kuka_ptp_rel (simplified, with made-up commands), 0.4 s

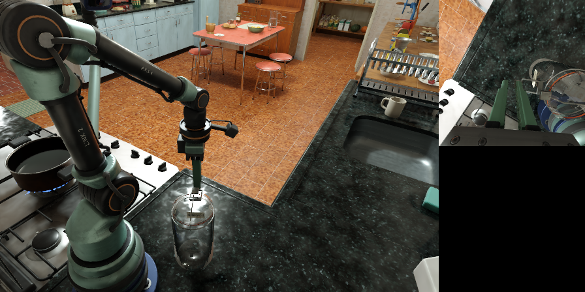R joints -39 -14 141 51 -127, 205 164 156, 2 2 -100, -25 -97 -2, 14. Camera 126 -342 627, 21 79 -58, 97 -23 4

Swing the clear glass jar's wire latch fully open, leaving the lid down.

PTP_REL {A1 -0.07, A2 -1.82, A3 0.60, A4 0.09, A5 -0.03}
